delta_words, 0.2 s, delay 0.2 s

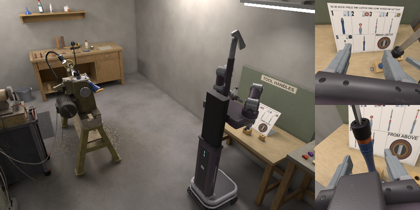R 996 1293 1986, 45 30 84, 88 0 -47, 70. L 910 1147 2143, 81 55 20, 23 0 -97, 66. Base. Camera 1524, 0 49 87, 100 0 0

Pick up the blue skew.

R right 9 down 10 away 21 tipaway 10 tipright 5 L right 0 tipaway 0
